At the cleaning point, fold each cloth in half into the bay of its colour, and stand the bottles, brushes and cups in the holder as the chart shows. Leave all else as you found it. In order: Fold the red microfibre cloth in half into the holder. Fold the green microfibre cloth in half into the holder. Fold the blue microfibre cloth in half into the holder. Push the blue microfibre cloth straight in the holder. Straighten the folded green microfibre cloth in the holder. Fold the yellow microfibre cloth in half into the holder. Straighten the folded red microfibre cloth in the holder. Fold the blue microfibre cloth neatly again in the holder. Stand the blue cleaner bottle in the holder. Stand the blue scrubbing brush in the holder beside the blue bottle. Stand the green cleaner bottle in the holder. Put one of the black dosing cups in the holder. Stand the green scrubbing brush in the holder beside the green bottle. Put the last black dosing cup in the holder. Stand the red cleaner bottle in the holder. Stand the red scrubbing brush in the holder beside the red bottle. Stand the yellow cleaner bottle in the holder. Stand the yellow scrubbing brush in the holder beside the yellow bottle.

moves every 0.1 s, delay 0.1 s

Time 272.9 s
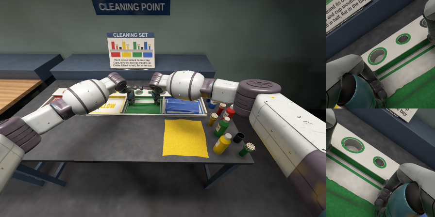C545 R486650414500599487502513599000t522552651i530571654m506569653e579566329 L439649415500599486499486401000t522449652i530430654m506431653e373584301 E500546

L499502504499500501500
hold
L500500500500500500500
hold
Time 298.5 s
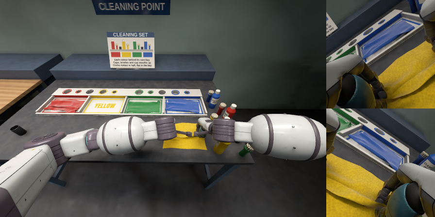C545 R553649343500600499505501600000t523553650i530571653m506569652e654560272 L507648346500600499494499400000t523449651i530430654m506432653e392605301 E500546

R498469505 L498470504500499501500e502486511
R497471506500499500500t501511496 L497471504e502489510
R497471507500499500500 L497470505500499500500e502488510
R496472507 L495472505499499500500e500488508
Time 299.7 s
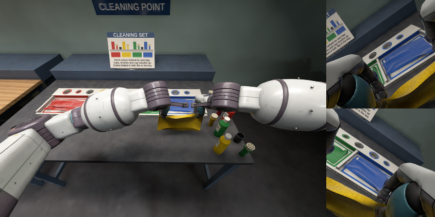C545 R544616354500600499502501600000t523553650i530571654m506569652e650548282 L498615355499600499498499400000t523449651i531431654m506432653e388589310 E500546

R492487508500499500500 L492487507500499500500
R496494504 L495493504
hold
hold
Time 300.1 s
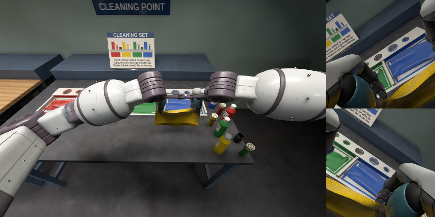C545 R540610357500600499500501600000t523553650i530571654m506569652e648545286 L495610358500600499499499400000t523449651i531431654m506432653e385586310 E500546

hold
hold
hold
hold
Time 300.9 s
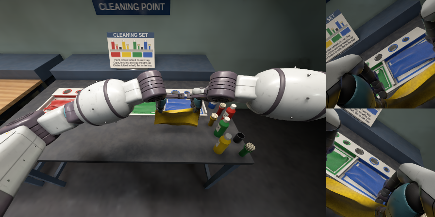C545 R540610357500600499500501600000t523553650i530571654m506569652e648546286 L494610358500600499499499400000t523449651i531431654m506432653e385586310 E500546

B500504500
B500507500
B500509500
B500512500
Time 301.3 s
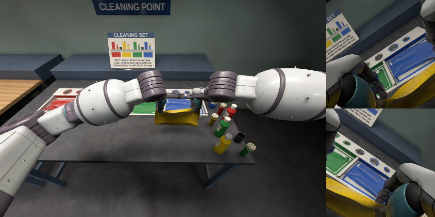C545 R540610357500600499500501600000t523553650i530571654m506569652e647546286 L494610358499600499499499400000t523449651i531431654m506432653e385586310 E500546

B500514500
B500517500
B500519499
B500522499
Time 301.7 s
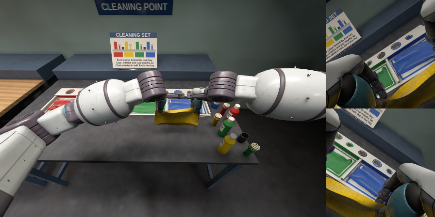C545 R540610357500600499500501600000t523553650i530571654m506569652e647546286 L494610358499600499499499400000t523449651i531431654m506432653e385586310 E500546

B500524500
B500526500
B500528500
B500530499
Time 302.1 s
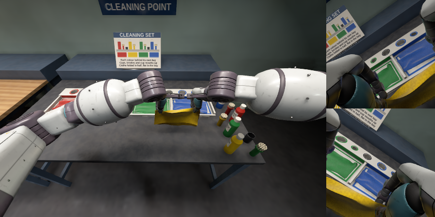C545 R540610357500600499500501600000t523553650i530571654m506569652e648546286 L494610358499600499499499400000t523449651i531431654m506432653e385586310 E500546

B500532500
B500534499
B500535500
B500537499
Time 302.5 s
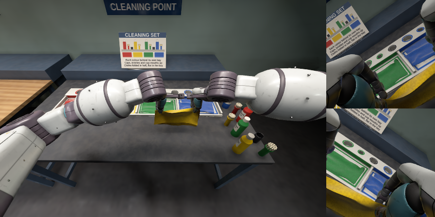C545 R540610357500600499500501600000t523553650i530571654m506569652e648546286 L494610358499600499499499400000t523449651i531431654m506432653e385586310 E500546

B500538500
B500539499
B500540500
B500542499
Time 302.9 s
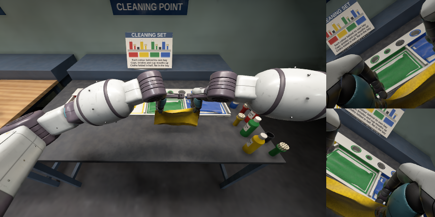C545 R540610357500600499500501600000t523553650i530571654m506569652e648546286 L494610358499600499499499400000t523449651i531431654m506432653e385586310 E500546

B500543500
B500543499
B500543500
B500543499
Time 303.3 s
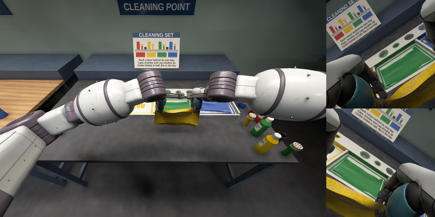C545 R540610357500600499500501600000t523553650i530571654m506569652e648546286 L494610358500600499499499400000t523449651i531431654m506432653e385586310 E500546

B500544499
B500544499
B500544500
B500543500
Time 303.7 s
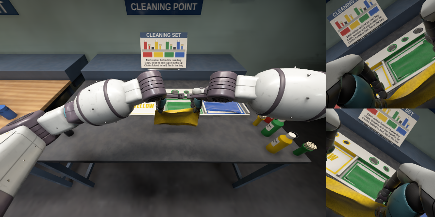C545 R540610357500600499500501600000t523553650i530571654m506569652e648546286 L494610358499600499499499400000t523449651i531431654m506432653e385586310 E500546

B500543500
B500542499
B500541499
B500540499
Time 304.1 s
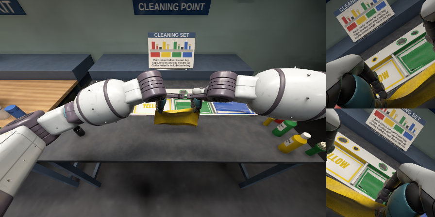C545 R540610357500600499500501600000t523553650i530571654m506569652e648546286 L494610358500600499499499400000t523449651i531431654m506432653e385586310 E500546

B500539500
B500538500
B500537500
B500536499
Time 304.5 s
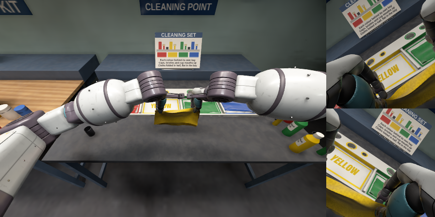C545 R540610357500600499500501600000t523553650i530571654m506569652e648546286 L494610358500600499499499400000t523449651i531431654m506432653e385586310 E500546

B500534499
B500532499
B500529500
B500528500
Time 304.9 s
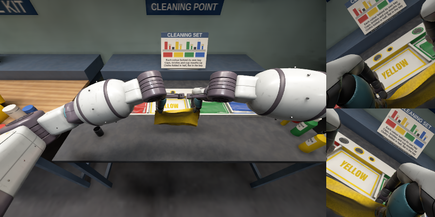C545 R540610357500600499500501600000t523553650i530571654m506569652e648546286 L495610358500600499499499400000t523449651i531431654m506432653e386586310 E500546

B500526500
B500524500
B500521500
B500519500
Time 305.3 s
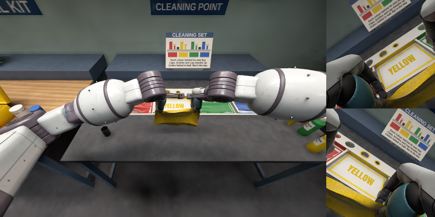C545 R540610357500600499500501600000t523553650i530571654m506569652e648546286 L495610358500600499499499400000t523449651i531431654m506432653e386586310 E500546

B500516499
B500514499
B500511500
B500509500
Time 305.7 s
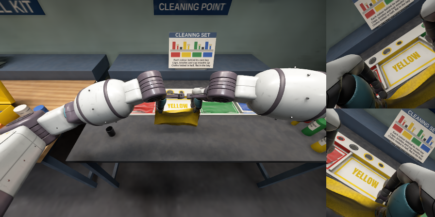C545 R540610357500600499500501600000t523553650i530571654m506569652e648546286 L495610358500600499499499400000t523449651i531431654m506432653e385586310 E500546

B500506500
B500504500
hold
hold
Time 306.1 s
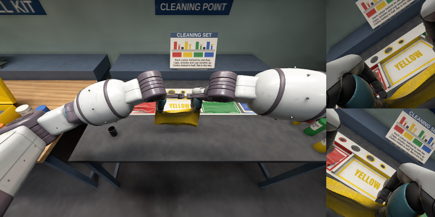C545 R540610357500600499500501600000t523553650i530571654m506569652e648546286 L495610358500600499499499400000t523449651i531431654m506432653e386586310 E500546

hold
R504503501 L503503501
R507507502 L507507503
R512512504 L512512504
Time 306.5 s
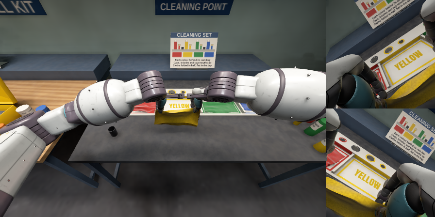C545 R540610357500600499500501600000t523553650i530571654m506569652e648546286 L494610358500600499499499400000t523449651i531431654m506432653e386586310 E500546

R515515506 L515514506501500500500
R517516507501500500500 L516516507
R516517507 L515516508
R514516509 L512516510
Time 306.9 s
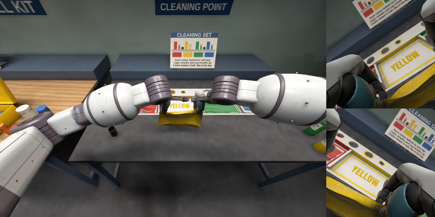C545 R546616359500600499500501600000t522553650i530571654m506569652e650548282 L500615360500600499499499400000t523449651i531431654m506432653e390589311 E500546

R511515512499500500500 L510515512500500499500
R508514516498501501500e498501503 L507514516499500499500
R506513519498500501500 L505513519498500500500e507500504
R505512521498500500500 L504512521497500500500e507498505
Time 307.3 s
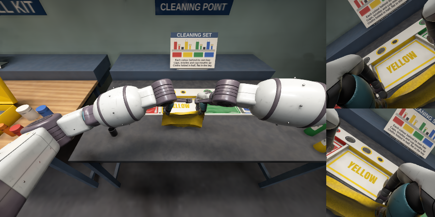C545 R551622364500600498501502600000t522553650i530571654m506569652e651550281 L504621365500600498499498400000t523449651i531431654m506432653e395592312 E500546

R504511522497500500500 L503511522497500500500e507499504
R503511522496500500500 L502512522497500499500e507501503
R501510523497500500500 L501511522497500499500e507500503
R501509523497500500500 L500509523497500500500e507499504
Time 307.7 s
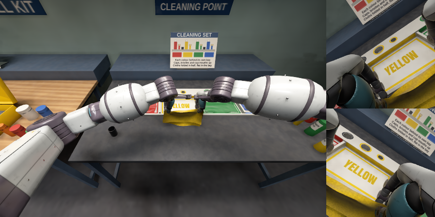C545 R552627371500600494501506600000t522553650i530571654m506569652e648550285 L506626372499600494499494400000t523449651i531431654m506432653e398591314 E500546

R500509523497500500500 L500509523497500500500e508498504
R501509523497500500500 L500509524497500500500
R500510523498500500500 L500509523
R500511523498500500500 L500510522499500500500
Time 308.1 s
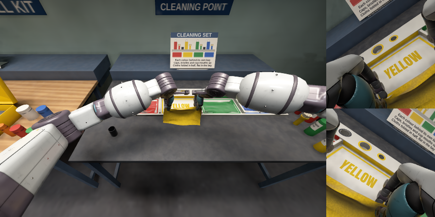C545 R553631381500599489500511599000t522553650i530571654m506569652e643551291 L506630382500599489499489401000t523449651i531431654m506432653e402591316 E500546

R500511522 L500511522499500500500
R500510522499500500500 L499511523
R500510522 L500511522499500499500
R500510522 L500511522
